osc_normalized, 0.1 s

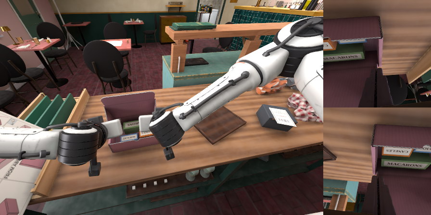R 505 -71 132, 75 -3 -66, 7 100 3, 1. L 504 123 132, 76 4 -65, -9 100 -3, 1. Base. Head -12 42. Camera 151 -18 511, 73 -16 -67, -21 -98 0

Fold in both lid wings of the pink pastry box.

[-0.021, -0.006, -0.062, -0.018, -0.164, 0.024, 1.00, -0.030, 0.005, -0.061, 0.017, -0.157, -0.019, 1.00, 0.000, 0.000, 0.000, 0.000, 0.000]
